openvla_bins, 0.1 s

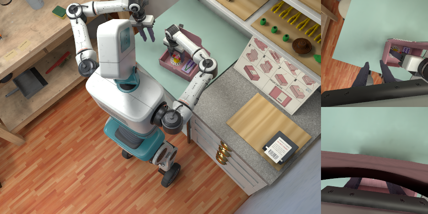R 99 -298 1738, 14 34 93, 80 51 -30, 69. L -65 -389 1663, 24 47 85, 93 14 -34, 40. Base. Camera 1530, -10 -39 -92

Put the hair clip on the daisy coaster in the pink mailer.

128 129 130 128 128 128 168 128 128 128 128 128 128 79 128 128 128
